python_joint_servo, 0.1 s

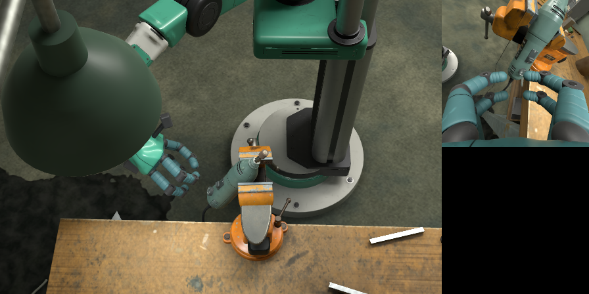R joints -52 66 40 48 98 -64, 275 580 52, -78 20 -59, -14 86 48, 24, tips 18 -20 131, 18 20 131, -18 20 131, -18 -20 131. Torso joints 683. Camera 154 1187 1180, 5 -52 -85, -100 -4 -3
arm.servo_j([-0.911, 1.145, 0.704, 0.845, 1.712, -1.110])
arm.gripper.move(0.024)
arm.move_thumb(0.018, -0.020, 0.131)
arm.move_index(0.018, 0.020, 0.131)
arm.move_middle(-0.018, 0.020, 0.131)
arm.move_ring(-0.018, -0.020, 0.131)
torso.move(0.683)

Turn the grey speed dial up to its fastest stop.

arm.servo_j([-0.949, 1.134, 0.692, 0.765, 1.661, -0.975])
